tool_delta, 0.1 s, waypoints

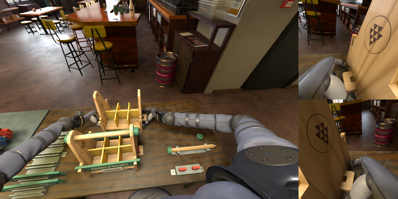R -36 635 442, -70 71 -3, 0 4 100, 96, tips 14 -9 123, 24 106 124, 7 106 126, -10 41 66, -21 39 59. L -302 634 427, 71 71 6, 12 -4 -99, 96, tips 16 12 123, 23 -97 126, 6 -106 125, -10 -41 66, -22 -39 59. Base. Camera 658, 0 72 70, 100 0 0

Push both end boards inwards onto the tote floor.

R507500505500500500500t504501500i501500500m500500500l500500500 L506501507499500501499t500500501i502502500m500501500r500500499l500500500 B500500500
